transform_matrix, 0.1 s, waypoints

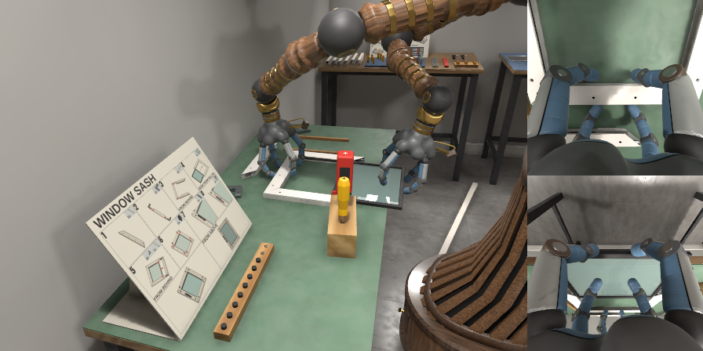R 333 257 29, 30 7 -95, 51 83 22, 84, tips 0 -52 179, 52 -1 179, 0 52 179, -52 0 179. L 699 331 30, -22 -4 -97, -82 55 16, 84, tips 0 51 179, 52 0 179, 0 -52 179, -52 -1 179. Base. Camera 84 1424 653, 48 -74 -46, -85 -52 -6
right matrix: -0.808 0.506 0.303 0.333 0.547 0.834 0.067 0.257 -0.219 0.220 -0.951 0.029; gripper: 0.084; thumb: 0.000 -0.052 0.179; index: 0.052 -0.001 0.179; middle: 0.000 0.052 0.179; ring: -0.052 0.000 0.179
left matrix: -0.526 -0.821 -0.221 0.699 -0.836 0.547 -0.044 0.331 0.157 0.162 -0.974 0.030; gripper: 0.084; thumb: 0.000 0.051 0.179; index: 0.052 0.000 0.179; middle: 0.000 -0.052 0.179; ring: -0.052 -0.001 0.179
base: 0.000 0.000 0.000

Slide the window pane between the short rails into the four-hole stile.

right matrix: -0.806 0.512 0.296 0.352 0.552 0.832 0.064 0.260 -0.214 0.215 -0.953 0.029; gripper: 0.083; thumb: 0.000 -0.051 0.179; index: 0.052 0.000 0.179; ring: -0.051 0.001 0.179
left matrix: -0.518 -0.827 -0.217 0.700 -0.840 0.540 -0.052 0.331 0.160 0.156 -0.975 0.030; gripper: 0.083; thumb: 0.000 0.052 0.179; middle: 0.000 -0.052 0.178; ring: -0.052 0.000 0.179
